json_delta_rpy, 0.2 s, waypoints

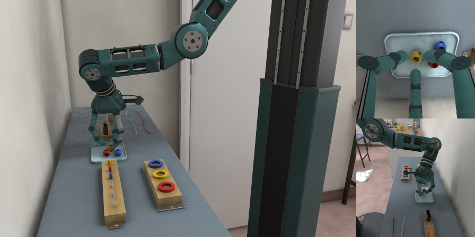R 464 -174 41, 0 0 -100, 70 72 0, 31, tips 0 -24 153, 21 12 153, -21 12 153. Camera 669 640 347, -45 -85 -28, -88 47 1

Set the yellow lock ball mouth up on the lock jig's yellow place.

{"arm": {"position": {"x": 0.1, "y": -0.1, "z": -13.1}, "rotation": {"roll": 0.0, "pitch": -0.1, "yaw": -0.1}, "thumb": {"thumb_x": 0.0, "thumb_y": -0.1, "thumb_z": 0.0}, "index": {"index_x": 0.3, "index_y": -0.3, "index_z": 0.0}, "middle": {"middle_x": -0.3, "middle_y": -0.3, "middle_z": 0.0}}}
